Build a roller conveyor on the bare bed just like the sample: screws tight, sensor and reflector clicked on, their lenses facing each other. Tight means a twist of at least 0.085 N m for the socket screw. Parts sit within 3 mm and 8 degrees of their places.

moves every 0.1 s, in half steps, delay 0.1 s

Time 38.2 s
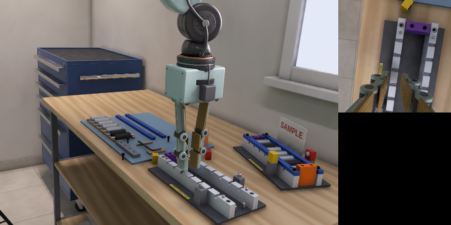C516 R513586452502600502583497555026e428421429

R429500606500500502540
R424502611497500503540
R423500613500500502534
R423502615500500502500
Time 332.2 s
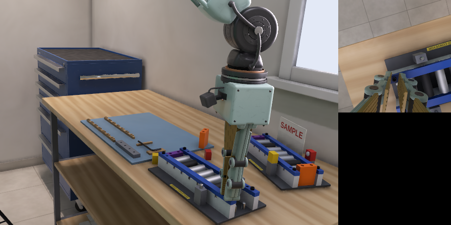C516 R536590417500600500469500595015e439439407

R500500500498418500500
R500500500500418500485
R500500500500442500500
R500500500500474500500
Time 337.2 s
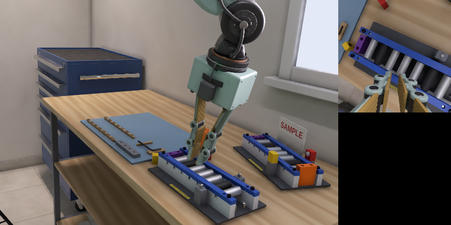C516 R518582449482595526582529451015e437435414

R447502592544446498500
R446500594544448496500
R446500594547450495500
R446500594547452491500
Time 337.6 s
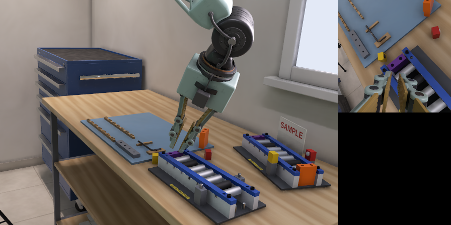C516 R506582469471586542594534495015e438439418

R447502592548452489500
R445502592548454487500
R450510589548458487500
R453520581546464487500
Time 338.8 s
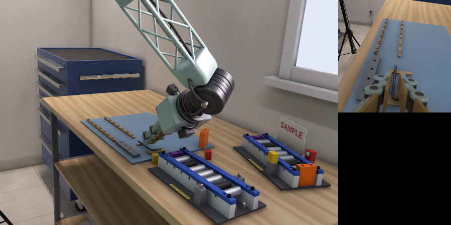C516 R488595501456561565583501556015e441462427

R500500500
hold
R500502500
R500512500
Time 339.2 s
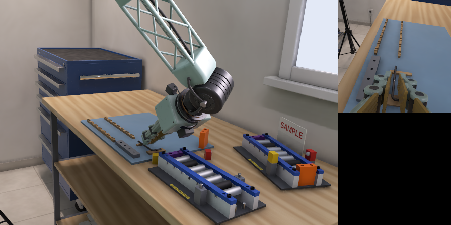C516 R488595501456562565583500556015e441462427

R500524500
R500528502
R500524502
R500514502
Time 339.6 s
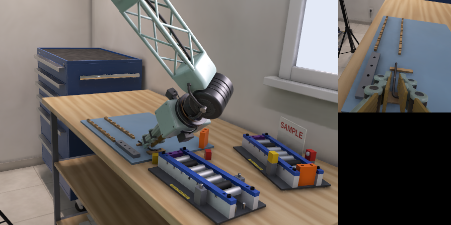C516 R488599501456562565583500556015e442466427

hold
hold
R500498498500502500485
hold
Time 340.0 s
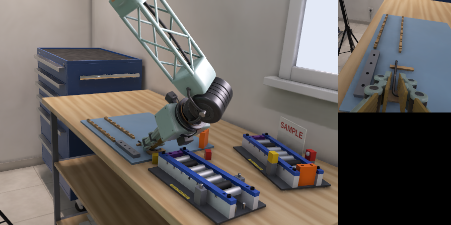C516 R488600501456562565583500556015e442467427

hold
hold
hold
hold
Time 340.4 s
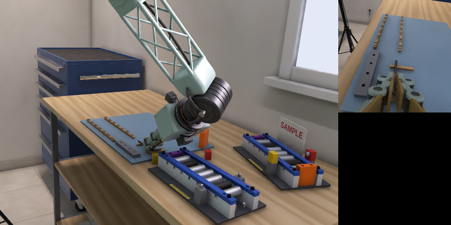C516 R488600501456562566583500555005e442466427

R500480500
R500462500498500500500
R505456497492500498500
R507466498484500498500
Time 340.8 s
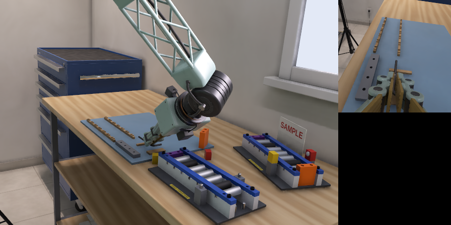C516 R488595501457562565584500555005e441463427

R514474495474500496500
R518478492466502494500
R523478489461504492500
R524480487457506492500
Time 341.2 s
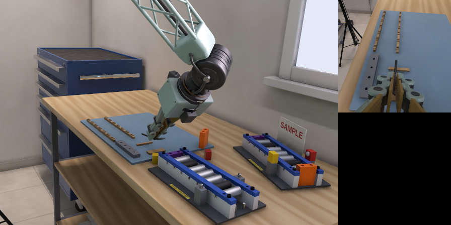C516 R491590499460574554585508552005e438452431

R523478489455506489500
R523480489456506487500
R523478489456506487500
R523478489456508487500
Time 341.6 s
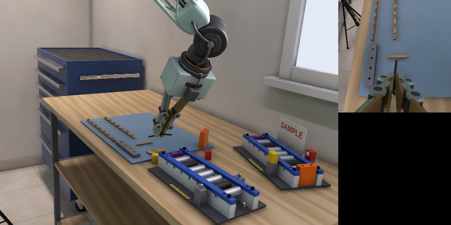C516 R496585497467589532588516544005e433442439

R523478489456508485500
R523480489458506486500
R523480489458506486500
R523480489458508486500
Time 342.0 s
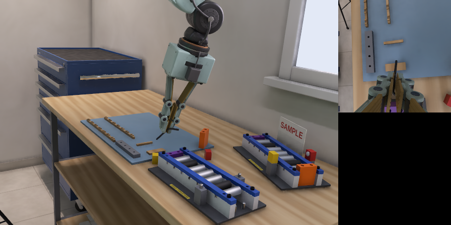C516 R501580494478597505592520532005e427436451

R523480489457508483500
R523478489457508481500
R524478487457508481500
R524478487457508481500
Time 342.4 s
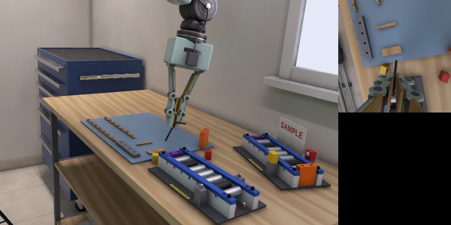C516 R505576492487598482596517522005e424438459

R523480489459506482500
R521482489460506480500
R521480489460506480500
R521482489460506480500
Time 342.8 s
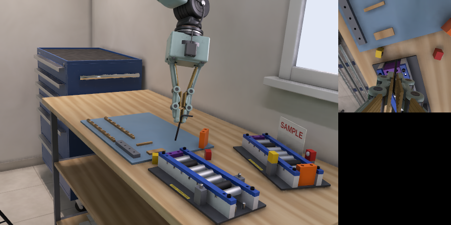C516 R510571489497591458599510513005e421444470

R518490492465504481500
R514498493473504485500
R507510496482502489500
R503520497
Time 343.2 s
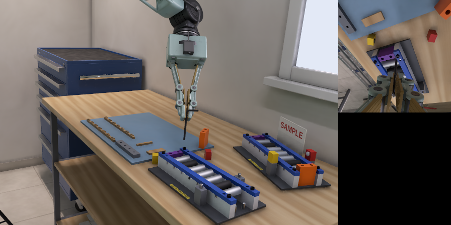C516 R514570488504580440600500507005e419457479

R500516498
hold
hold
R500500498500500500500
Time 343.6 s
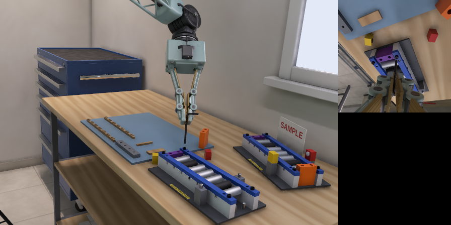C516 R514572488505579439600500508005e418459480

R500502498
R500508500
R500514500
R500516500
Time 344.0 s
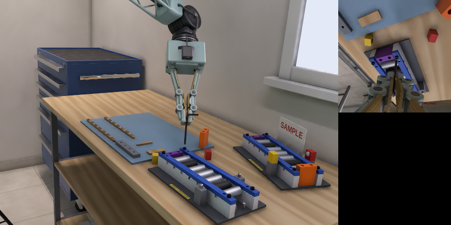C516 R514573488505579439600500508005e419459480

R500512500
R500508502
R500506500
R500506500
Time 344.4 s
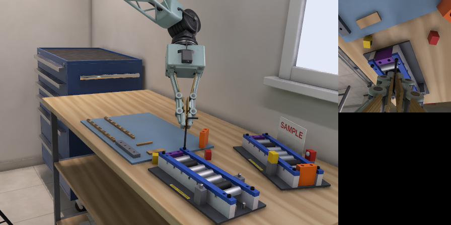C516 R514575488505579439600500508005e419462480

hold
hold
R500500500500500500528
hold
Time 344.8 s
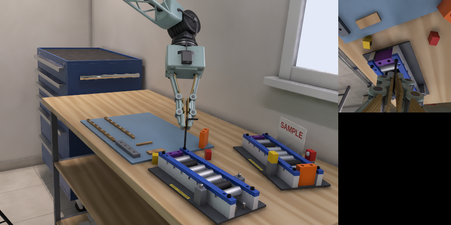C516 R514576488505579439600500508007e419462480

hold
hold
hold
hold
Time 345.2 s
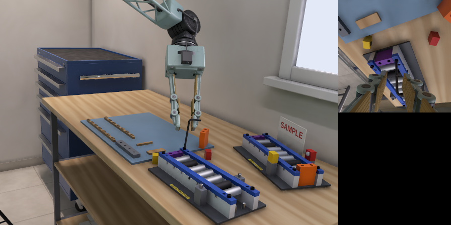C516 R514576488505579439600500508034e419462480

R500498502
R499486514
R497470528
R496458540502498500500
R496456540501496502500
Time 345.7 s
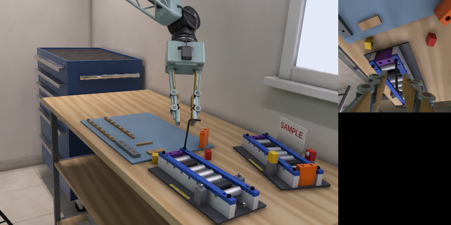C516 R513570493505579439600500508034e417461482

R500468525506490508500
R505482505513480515500
R508490483521468524500
R510494478528460529500
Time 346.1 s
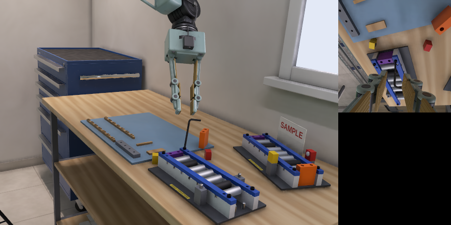C516 R514565495505584446597508523034e417453480

R510494476530454528500
R512494474533452526500
R510492476534452523500
R512492474534450521500
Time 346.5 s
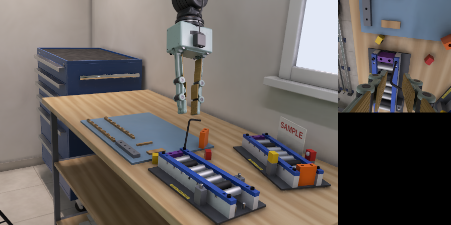C516 R516565491504593463583518553034e419440470

R511492474535450519500
R511492474533450516500
R512492474532450512500
R512492478531454508500
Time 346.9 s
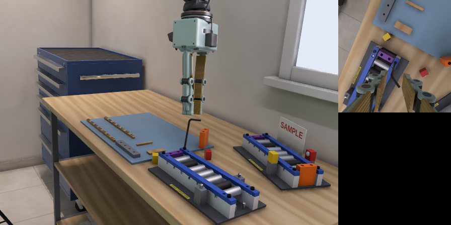C516 R518563485502599484555512582034e421427457

R508496483525466506500
R505498489517478504500
hold
hold
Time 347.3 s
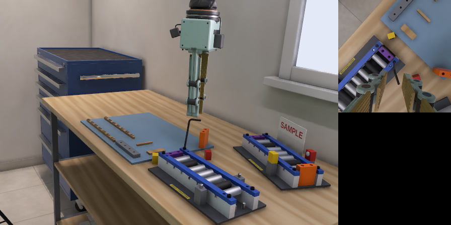C516 R520562482500600499535501594034e423421446

R500500500
R500502500500500500500
R500500500500496500500
R500506502501482504500
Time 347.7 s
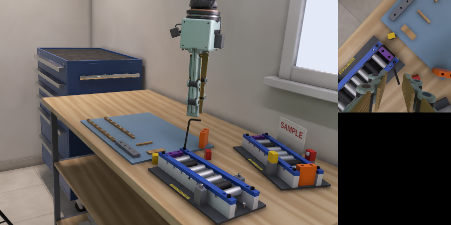C516 R520562482500600500534500594034e423421445

R497510503501464506500
R497518503502450509500
R497520505502446511500
R497532503500462508500
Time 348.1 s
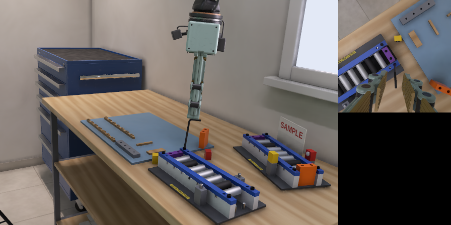C516 R519565483494600500502500600034e426427446

R497546503501480504486
R496540501
R499530498500498500466
R498514500
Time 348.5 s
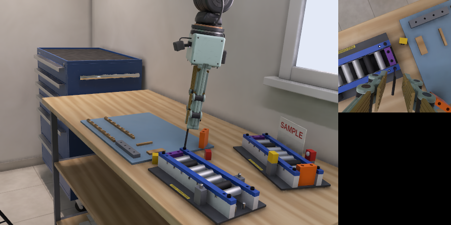C516 R518573483492600499493500600034e428433447

hold
hold
hold
hold
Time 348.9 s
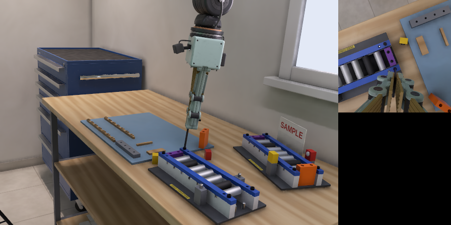C516 R518574483492600499493501600004e428433447

hold
hold
R494500499502500490500
R488500497502502484500
R488500497499516485500
